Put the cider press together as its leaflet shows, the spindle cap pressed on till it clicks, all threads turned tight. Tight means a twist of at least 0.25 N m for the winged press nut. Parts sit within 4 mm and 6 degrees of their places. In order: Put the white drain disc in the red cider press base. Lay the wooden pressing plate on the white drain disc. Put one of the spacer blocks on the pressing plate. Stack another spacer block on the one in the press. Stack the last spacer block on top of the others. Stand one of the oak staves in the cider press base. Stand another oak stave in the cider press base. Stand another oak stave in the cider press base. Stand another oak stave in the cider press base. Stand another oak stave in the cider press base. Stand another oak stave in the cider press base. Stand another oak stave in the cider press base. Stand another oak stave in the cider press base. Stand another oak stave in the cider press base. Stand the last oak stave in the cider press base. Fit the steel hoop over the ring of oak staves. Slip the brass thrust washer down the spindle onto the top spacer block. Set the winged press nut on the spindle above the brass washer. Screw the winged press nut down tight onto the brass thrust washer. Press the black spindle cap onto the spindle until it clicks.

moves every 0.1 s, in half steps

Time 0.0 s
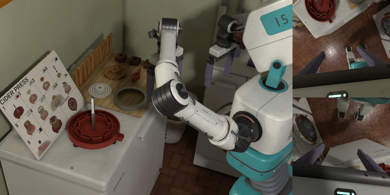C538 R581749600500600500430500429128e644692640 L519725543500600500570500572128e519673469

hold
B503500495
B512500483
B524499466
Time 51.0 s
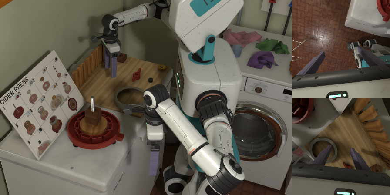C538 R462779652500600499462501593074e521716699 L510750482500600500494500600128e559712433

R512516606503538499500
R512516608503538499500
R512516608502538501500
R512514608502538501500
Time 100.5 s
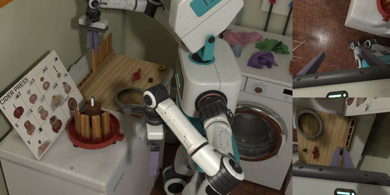C538 R442761662500600501404500528010e509710691 L510750482500600500494500600128e559712433

R532500396498492499500
R532498396498490499500
R534498397498490499500
R531500398498492499500
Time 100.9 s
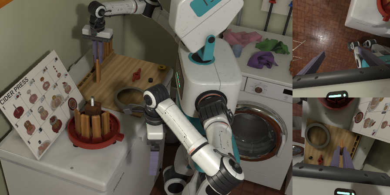C538 R449760640499600501402499521010e506709687 L510750482500600500494500600128e559712433

R531500398498492499500
R531500398498490499500
R531498398498490499500e465482456
R533498399498492499500
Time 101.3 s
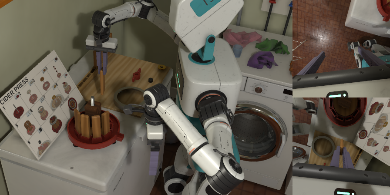C538 R456760617500600501401500515010e499706679 L510750482500600500494500600128e559712433

R531498398500492500500
R531498398500490500500
R530498400498492499500
R527502403498492499500
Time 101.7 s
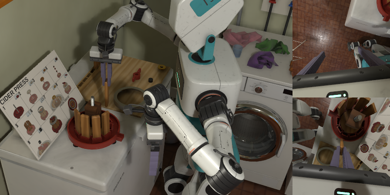C538 R462760595500600501400500509010e491703666 L510750482500600500494500600128e559712433

R524504406498492499500
R520504409500494500500e476486429
R516506414500496500500
R512508421
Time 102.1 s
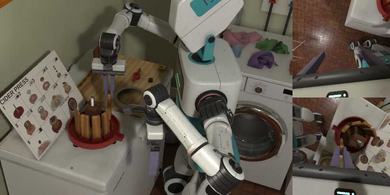C538 R467761576500600501400500504010e485701650 L510750482500600500494500600128e559712433

R508518445498498499500
R505524472
R502516490
hold
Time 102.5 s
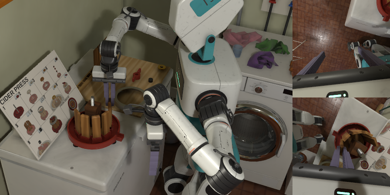C538 R467765570500600501400500504010e483702643 L510750482500600500494500600128e559712433

R500500500
hold
R499502502
R499510502
R500520500499500502500
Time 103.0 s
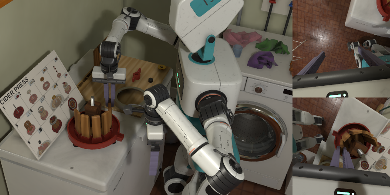C538 R467766570500600501400500504010e483703643 L510750482500600500494500600128e559712433

R500524500
R500524500
R500526500
R500526500
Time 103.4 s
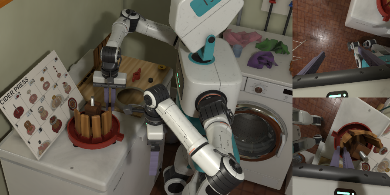C538 R468772570500600500400500504010e482706644 L510750482500600500494500600128e559712433

R500516500
hold
hold
R500500500500500500521
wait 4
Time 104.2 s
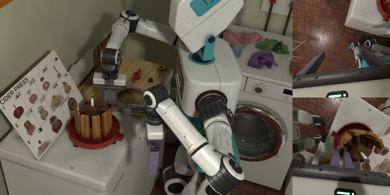C538 R468773570500600500400500504010e482707644 L510750482500600500494500600128e559712433

hold
hold
hold
R500488500
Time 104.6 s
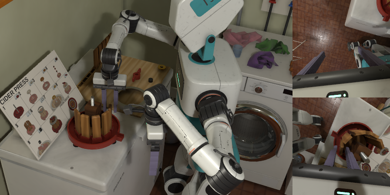C538 R468773570500600500400500504031e482707644 L510750482500600500494500600128e559712433

R498466499
R497448501
R499438508
R495448530500502500500
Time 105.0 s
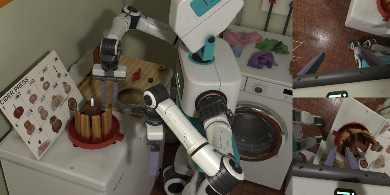C538 R467762572499600500400499504031e483702644 L510750482500600500494500600128e559712433

R485470561500504500500
R478490588500506500500
R477500603501508498500e527504584
R476504606501508498500
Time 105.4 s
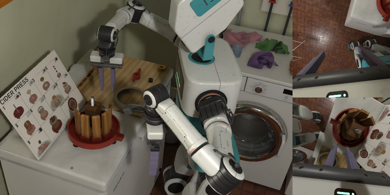C538 R463759591500600500400500509031e488702659 L510750482500600500494500600128e559712433

R476502606500508500500
R476504606502508501500
R476504606503508499500
R476504606503508499500
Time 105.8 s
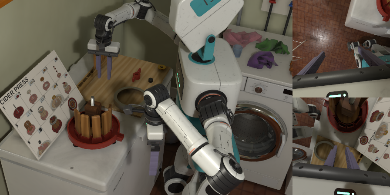C538 R457760614500600500401500515031e496705675 L510750482500600500494500600128e559712433

R475504608502508501500
R475504608500508500500
R475504608500508500500e543508545
R476504606502508501500
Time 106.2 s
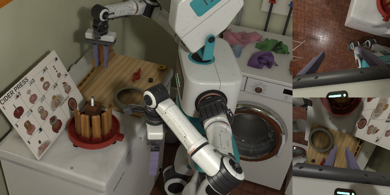C538 R452761638500600499402500521031e505709687 L510750482500600500494500600128e559712433

R476502606502508501500
R476504606502508501500
R476504606500508500500
R476502606502508501500
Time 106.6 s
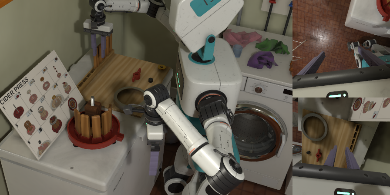C538 R446762661500600499404500527031e512711693 L510750482500600500494500600128e559712433

R476502606502506501500
R474504606502506501500
R473504608502508501500
R477514598502508501500
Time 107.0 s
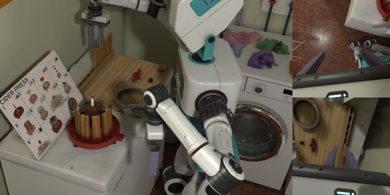C538 R441763684500600499405500532031e514713694 L510750482500600500494500600128e559712433

R481532581502506501500e496502499
R486552552502504501500
R491566522
R498566506
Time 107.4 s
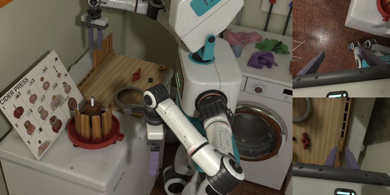C538 R439775694500600500406500534031e513715694 L510750482500600500494500600128e559712433

R500550500
R498530499
R498514499
hold
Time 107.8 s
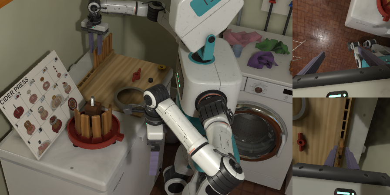C538 R439780694500600500406500534031e514718695 L510750482500600500494500600128e559712433

hold
hold
R500500500500500500468
hold
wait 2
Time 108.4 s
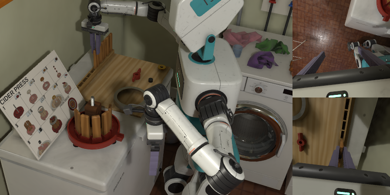C538 R439780694500600500406500534011e514718695 L510750482500600500494500600128e559712433

hold
hold
R500488500
R500468500
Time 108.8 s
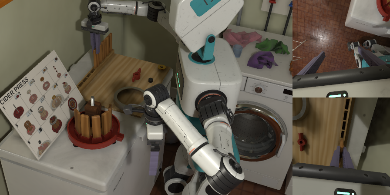C538 R439779694500600500406500534010e514718695 L510750482500600500494500600128e559712433

R500446500
R501432498
R499434487
R498444467500498500500
